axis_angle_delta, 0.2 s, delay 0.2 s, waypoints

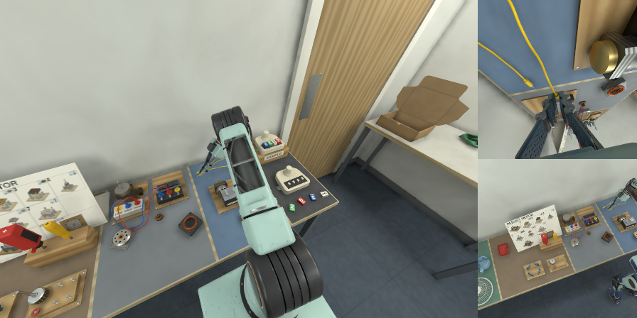R 622 28 83, -8 65 -76, -99 -12 0, 10. Base. Camera -5 100 758, 65 -30 -70, -41 -91 0

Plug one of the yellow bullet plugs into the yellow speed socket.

position: -1.6 5.4 6.0; rotation: -0.99 -0.13 0.06 32.9; gripper: 0.0
base: 0.0 0.0 0.0
